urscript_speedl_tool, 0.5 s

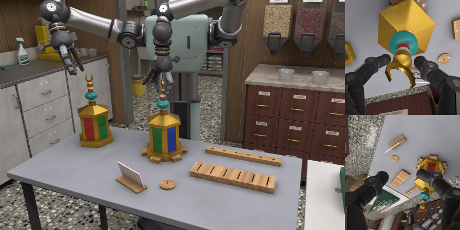R -382 247 1138, 32 90 -30, -13 35 93, 40, tips 0 -30 145, 23 102 129, 0 28 147, -23 103 129. L -48 354 1220, -3 100 3, 65 4 -76, 33, tips 0 26 145, 23 -103 129, 0 -25 147, -23 -101 131. Base. Camera 1489, -1 36 93, 100 2 0

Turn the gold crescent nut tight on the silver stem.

speedl(in_tool([0.000, 0.000, 0.000, 0.00, 0.00, 0.00]), a=5) # right
rq_move(175) # right
set_thumb([0.000, 0.000, 0.000]) # right
set_index([0.000, 0.000, 0.000]) # right
set_middle([0.000, 0.000, 0.000]) # right
set_ring([0.000, 0.000, 0.000]) # right
speedl(in_tool([0.000, 0.001, 0.002, 0.00, -0.08, -2.11]), a=5) # left
rq_move(188) # left
set_thumb([0.000, 0.000, 0.000]) # left
set_index([0.000, 0.000, 0.000]) # left
set_middle([0.000, 0.000, 0.000]) # left
set_ring([0.000, 0.000, 0.000]) # left
set_base([0.000, 0.000, 0.000])
